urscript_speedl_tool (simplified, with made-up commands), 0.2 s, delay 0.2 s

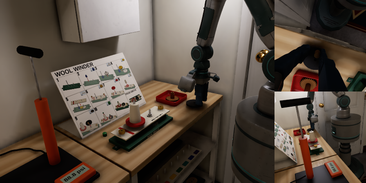R 283 485 1032, 0 100 0, -65 0 -76, 32. Base. Camera 517, -2 37 93, 100 6 0

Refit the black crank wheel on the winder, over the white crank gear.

speedl(in_tool([0.002, -0.004, -0.001, -0.01, 0.02, 0.02]), a=5)
rq_move(237)
set_base([0.000, 0.000, 0.00])
